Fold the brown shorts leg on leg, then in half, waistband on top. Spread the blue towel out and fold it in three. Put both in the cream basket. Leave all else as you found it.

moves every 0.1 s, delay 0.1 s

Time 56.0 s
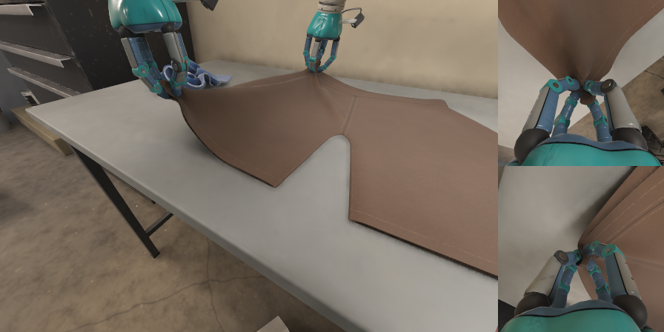C540 R546534397499599516446513417003t500498623i513500622m500514621r492500624e587473330 L466524325510599494583488446003t500510622i511500621m500494623r490500623e425471265 E471540

R507483494509500500500 L511471492497500496500
R509483494509501500500 L512471490497499496500
R510483493509501501500m500470478 L514472490497499496500
R510484493509500501500 L515474489497500495500
R511485493509500500500 L518475488497500495500
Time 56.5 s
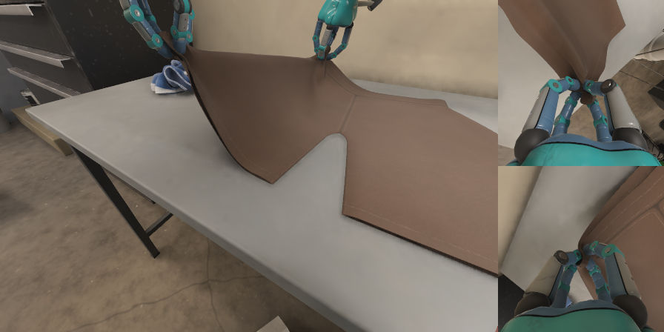C540 R550525395499595532445527421003t500498623i513500622m500514621r492500624e599468325 L473510321518598489582479447003t500510622i511500621m500494623r490500623e425465265 E471540

R511486492509500500500 L518475488497500496500
R511487492509500500500 L518477487497500496500
R512488492509500500500 L519479487497500496500
R512489492508500500500 L518482487498500496500
R512491493507500500500 L518483487498500496500
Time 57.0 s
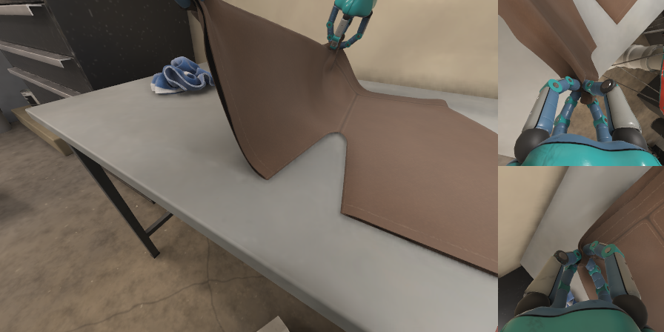C540 R556518391499588548446540426003t500497623i513500622m500514621r492500624e609462318 L483497315526595483580469449002t500510622i511500621m500494623r490500623e427460266 E471540

R511492494507500500500 L517485488498500497500
R510493494507500500500 L517487488498501497500
R510494494506501500500 L515489489498500497500
R508494495505501500500 L512491491498500497500
R505496497 L507495494
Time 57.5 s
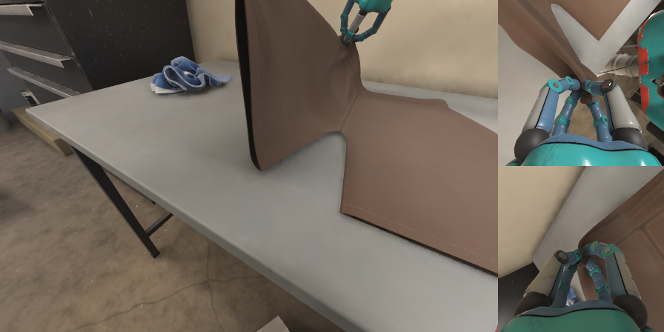C540 R561514388498581559446548432003t500497623i513500622m500514621r492500624e616458311 L492490308532593480578463450002t500510622i511500621m500494623r490500623e429458266 E471540

hold
R502499501
hold
hold
hold
